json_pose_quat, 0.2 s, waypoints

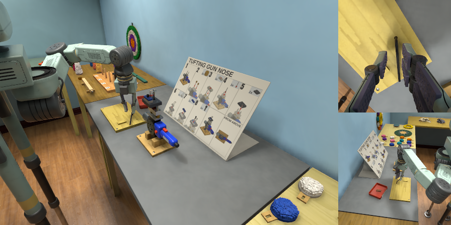R 539 43 66, 7 10 -99, 80 -60 0, 24. Base. Camera 261 -691 476, 49 72 -49, 83 -56 0
{"arm": {"position": [0.539, 0.043, 0.066], "rotation": [0.028, -0.892, -0.448, -0.052], "gripper": 0.024}, "base": [0.000, 0.000, 0.000]}

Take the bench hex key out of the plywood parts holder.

{"arm": {"position": [0.539, 0.043, 0.064], "rotation": [0.027, -0.890, -0.452, -0.055]}}
